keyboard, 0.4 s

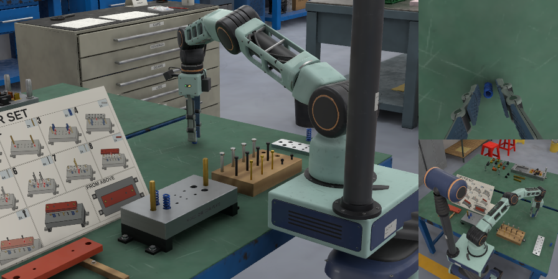R -53 629 1959, 1 100 0, 25 0 97, 32. Base. Camera 1484, 0 32 95, 100 1 0

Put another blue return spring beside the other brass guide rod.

> a1 f1 x32
